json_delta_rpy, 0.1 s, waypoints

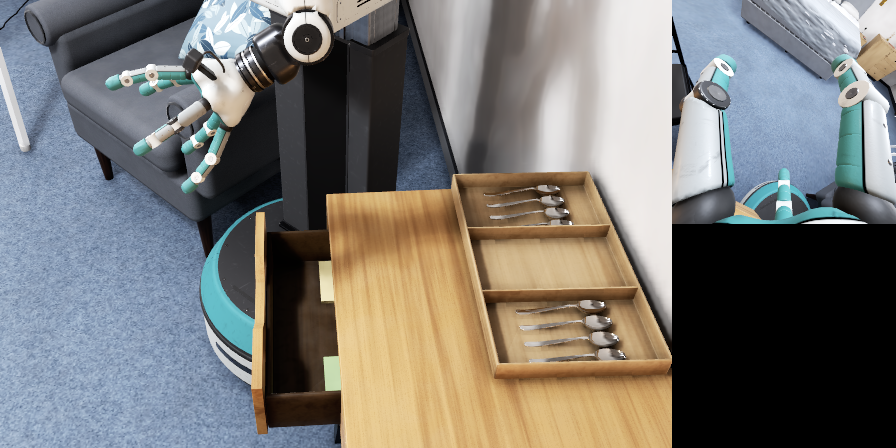R 496 188 399, 72 -51 -48, -69 -62 -37, 158, tips 0 -90 147, 85 -28 147, 53 73 147, -53 73 147, -85 -28 147. Camera 957 931 1008, -54 -48 -69, -66 75 0

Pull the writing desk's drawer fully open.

{"arm": {"position": {"x": -3.7, "y": 11.0, "z": -21.4}, "rotation": {"roll": 9.3, "pitch": 5.7, "yaw": -11.7}, "grip": 0.88, "thumb": {"thumb_x": 0.0, "thumb_y": 13.9, "thumb_z": 0.2}, "index": {"index_x": -13.0, "index_y": 4.2, "index_z": 0.3}, "middle": {"middle_x": -8.2, "middle_y": -11.2, "middle_z": 0.3}, "ring": {"ring_x": 8.3, "ring_y": -11.2, "ring_z": 0.3}, "little": {"little_x": 13.0, "little_y": 4.2, "little_z": 0.3}}}
